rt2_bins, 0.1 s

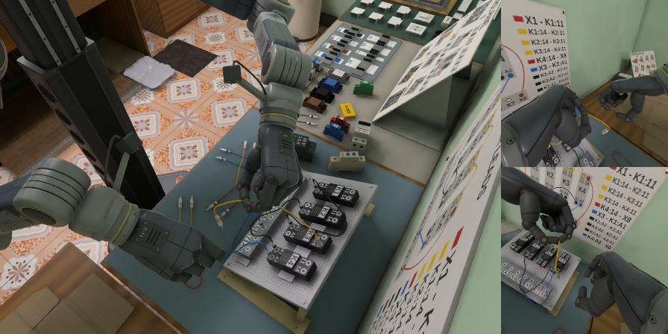R 538 -194 215, 13 31 -94, 98 10 17, 10, tips 17 29 107, 18 64 108, 7 44 74, -10 40 66, -21 39 59. L 564 -112 259, -19 -64 -74, -85 49 -21, 0, tips 18 -39 107, 19 -50 108, 6 -45 64, -10 -43 57, -22 -41 52. Base. Camera 746 -315 734, -37 46 -80, 82 58 -5

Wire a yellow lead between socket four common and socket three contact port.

0 125 135 130 127 121 122 229 128 128 128 128 128 128 128 128 128 128 128 128 128 128 128 128 128 128 128 128 128 255 128 128 128 128 128 128 128 128 128 128 128 128 128 128 128 128 128 128
